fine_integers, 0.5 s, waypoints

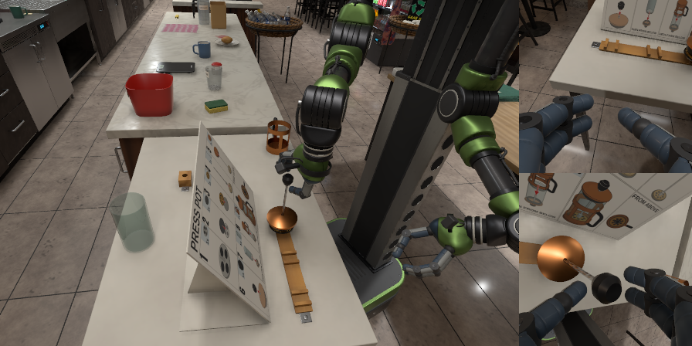R 532 104 189, 0 -57 -82, -1 -82 57, 36, tips 0 -27 146, 12 26 147, -12 26 147. L 377 370 91, 80 -19 -57, -24 -97 0, 24, tips 0 21 146, 12 -20 147, -12 -20 146. Base. Camera 885 546 642, -41 -67 -62, -88 48 5
53202,10409,18895,25292,-110,-32,3621,0,-2710,14564,1152,2617,14651,-1151,2625,14687,37674,37035,9118,26728,-3256,13959,2382,0,2091,14567,1151,-2000,14657,-1151,-2002,14649,0,0,0

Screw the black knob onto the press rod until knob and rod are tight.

52817,10119,18884,20945,15614,4942,3625,0,-2649,14550,1152,2628,14645,-1152,2635,14681,37678,37005,9125,26730,-3261,13974,2388,0,2098,14563,1152,-2011,14652,-1152,-2014,14644,4,3,0
